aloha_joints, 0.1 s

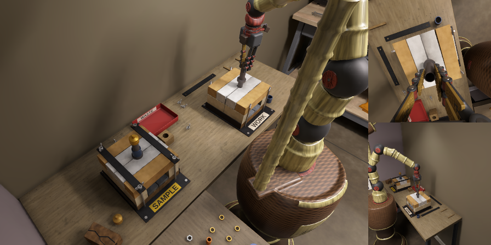R joints 5 -8 29 103 0 55 -103, 483 -42 277, -1 0 -100, -99 -14 1, 25. Torso joints 276. Base. Camera -327 612 981, 62 -26 -74, -39 -92 0
[0.094, -0.135, 0.515, 1.806, 0.000, 0.961, -1.802, 0.19, 0.276, 0.000, 0.000, 0.000]

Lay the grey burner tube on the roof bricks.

[0.095, -0.127, 0.521, 1.806, 0.003, 0.953, -1.805, 0.10, 0.276, 0.000, 0.000, 0.000]
